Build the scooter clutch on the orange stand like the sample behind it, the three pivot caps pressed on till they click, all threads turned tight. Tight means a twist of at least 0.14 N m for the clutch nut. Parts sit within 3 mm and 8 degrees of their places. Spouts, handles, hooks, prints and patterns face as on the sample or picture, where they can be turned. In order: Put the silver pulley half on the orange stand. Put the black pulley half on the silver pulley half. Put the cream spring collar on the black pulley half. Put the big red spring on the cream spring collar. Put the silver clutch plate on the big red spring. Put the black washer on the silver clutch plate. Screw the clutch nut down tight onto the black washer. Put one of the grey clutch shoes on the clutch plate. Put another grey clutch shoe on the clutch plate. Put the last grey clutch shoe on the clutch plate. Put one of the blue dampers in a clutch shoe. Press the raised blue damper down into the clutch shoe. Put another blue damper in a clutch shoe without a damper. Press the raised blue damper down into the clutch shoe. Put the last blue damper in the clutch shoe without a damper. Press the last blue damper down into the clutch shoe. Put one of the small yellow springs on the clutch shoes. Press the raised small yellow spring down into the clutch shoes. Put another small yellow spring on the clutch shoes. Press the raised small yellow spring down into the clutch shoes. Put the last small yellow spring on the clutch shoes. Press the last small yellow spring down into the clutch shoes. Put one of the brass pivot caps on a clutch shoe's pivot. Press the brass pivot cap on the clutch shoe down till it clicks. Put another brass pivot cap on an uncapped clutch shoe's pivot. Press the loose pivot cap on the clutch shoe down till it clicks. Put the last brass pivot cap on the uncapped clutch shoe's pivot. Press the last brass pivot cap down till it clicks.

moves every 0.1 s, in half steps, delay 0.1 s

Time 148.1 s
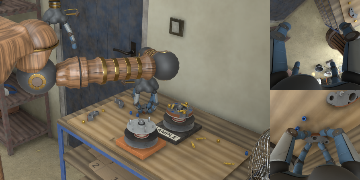C525 R519715656500600500566500575041t500469678i535500679m499529677r466502679e530617555 L405644699500600500586500449195t500610679i610500679m500390679r390500679e303590689

hold
R499488498
R498474496i487499495r512494495
R496454486500498500500
R492438471500494500500e508468477 Le509504501
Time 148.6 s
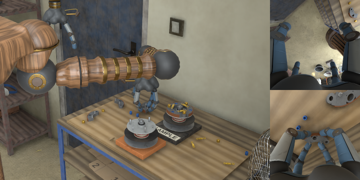C525 R519710655500600500565500576041t500469678i535500679m499529677r466501679e530614553 L406644699500600500586500449195t500610679i610500679m500390679r390500679e303590688

R489432448500490500500m504500500r512494495e511458460
R486434428500488500500e514462442
R486438417501486502500e514462426
R486446410499484503500e511464424
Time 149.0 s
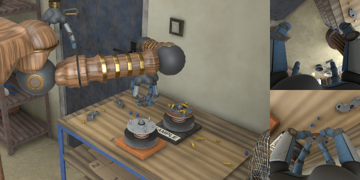C525 R517697643501600500560499580041t500469678i535500679m500530677r466501679e533607544 L405644699500600500586500449195t500610679i610500679m500390679r390500679e303590688

R485452409498484501500e507470425
R482454408498482501500e504472422
R481458406498482501500e500472419
R481460406498482501500e497474416
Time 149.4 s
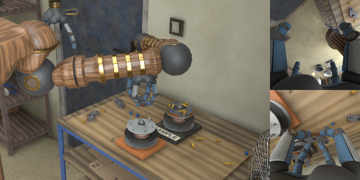C525 R513686620501600501547499588041t500469678i535500679m500530677r466501679e535597519 L406644699500600500586500449195t500610679i610500679m500390679r390500679e303590688

R482464403498482501500e492478416
R482468401499482503500e488482411
R481470399499482503500e483484409
R482474401498482501500e479484411
